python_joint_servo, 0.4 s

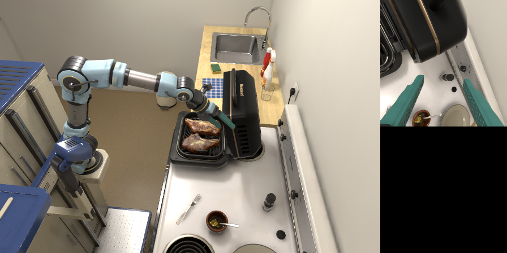R joints 90 9 5 95 2 34 120, 219 -746 410, 9 -65 -76, -48 -69 54, 66. Torso joints 750. Camera -516 -683 1144, 70 7 -71, 11 -99 0
arm.servo_j([1.563, 0.165, 0.083, 1.666, 0.043, 0.598, 2.100])
arm.gripper.move(0.066)
torso.move(0.750)

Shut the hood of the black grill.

arm.servo_j([1.503, 0.194, 0.152, 1.483, 0.046, 0.768, 1.912])
